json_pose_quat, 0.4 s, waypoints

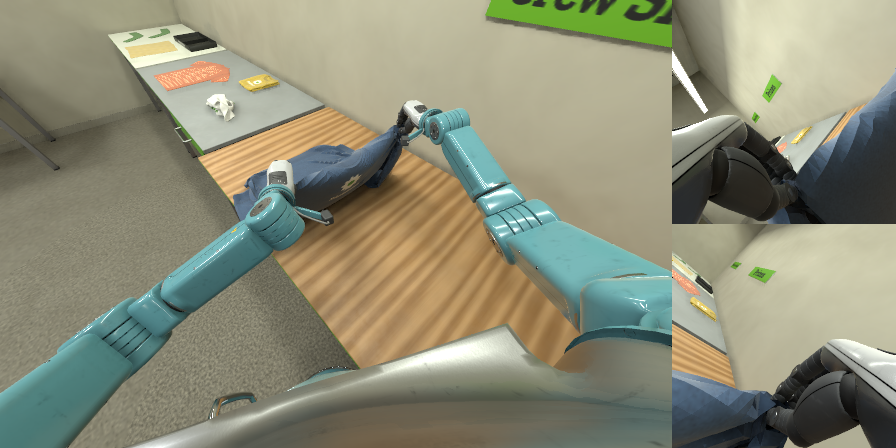R 721 -399 262, 54 -4 -84, 84 -7 54, 0, tips 16 43 122, 20 57 125, 3 56 124. L 539 -10 262, 54 -2 -84, -84 4 -54, 0, tips 12 -44 122, 21 -55 125, 4 -57 126. Base. Head -15 52. Camera 115 -20 639, 59 -16 -79, -26 -97 0
{"right": {"position": [0.721, -0.399, 0.262], "rotation": [0.208, 0.706, 0.650, 0.192], "gripper": 0.000, "thumb": [0.016, 0.043, 0.122], "index": [0.020, 0.057, 0.125], "middle": [0.003, 0.056, 0.124]}, "left": {"position": [0.539, -0.010, 0.262], "rotation": [0.196, -0.662, 0.694, -0.203], "gripper": 0.000, "thumb": [0.012, -0.044, 0.122], "index": [0.021, -0.055, 0.125], "middle": [0.004, -0.057, 0.126]}, "base": [0.000, 0.000, 0.000], "head": [-0.261, 0.908]}

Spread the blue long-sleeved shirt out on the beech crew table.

{"right": {"position": [0.746, -0.387, 0.262], "rotation": [0.209, 0.706, 0.650, 0.191], "thumb": [0.019, 0.067, 0.110], "index": [0.020, 0.037, 0.116], "middle": [0.004, 0.047, 0.120]}, "left": {"position": [0.563, 0.003, 0.263], "rotation": [0.197, -0.662, 0.694, -0.204], "thumb": [0.019, -0.070, 0.109], "index": [0.020, -0.034, 0.115], "middle": [0.005, -0.045, 0.120]}, "base": [-0.024, -0.012, 0.000]}
